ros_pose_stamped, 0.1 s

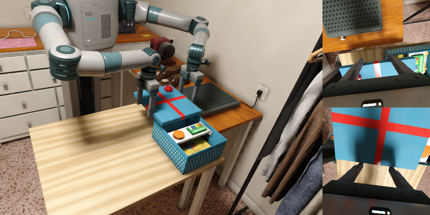R 552 -27 155, -1 -1 -100, 97 -23 -1, 98. L 613 227 157, 0 1 -100, 97 -23 -1, 99. Base. Camera 1178 -658 765, -53 64 -56, 71 69 12
right_pose: {position: {x: 0.5517, y: -0.0274, z: 0.1553}, orientation: {x: 0.783, y: 0.622, z: -0.008, w: 0.002}}
right_gripper: {position: 0.0985}
left_pose: {position: {x: 0.6127, y: 0.2272, z: 0.1570}, orientation: {x: -0.783, y: -0.622, z: -0.001, w: 0.005}}
left_gripper: {position: 0.0989}
base: {forward: 0.0000, left: 0.0000, turn_left: 0.000}

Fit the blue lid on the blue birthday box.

right_pose: {position: {x: 0.6008, y: -0.0307, z: 0.1567}, orientation: {x: 0.785, y: 0.619, z: 0.001, w: 0.000}}
left_pose: {position: {x: 0.6589, y: 0.2130, z: 0.1575}, orientation: {x: -0.785, y: -0.620, z: 0.001, w: -0.002}}
base: {forward: -0.0001, left: 0.0000, turn_left: 0.001}
